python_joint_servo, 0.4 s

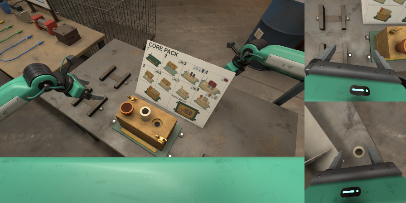R joints 78 59 -93 90 -95 61 -5, 648 -378 110, 21 16 -96, 59 -81 0, 71. L joints 24 64 -32 128 -115 65 4, 506 263 174, 41 -40 -82, -70 -72 0, 110. Torso joints 742. Base. Head 0 57. Camera 125 0 670, 54 0 -84, 0 -100 0
right.servo_j([1.355, 1.037, -1.629, 1.578, -1.661, 1.059, -0.082])
right.gripper.move(0.071)
left.servo_j([0.416, 1.122, -0.558, 2.230, -1.999, 1.135, 0.071])
left.gripper.move(0.110)
torso.move(0.742)
base.move(0.000, 0.000, 0.000)
head.move(0.000, 0.995)

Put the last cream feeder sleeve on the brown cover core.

right.servo_j([1.321, 1.048, -1.632, 1.551, -1.660, 1.023, -0.120])
head.move(0.000, 0.993)
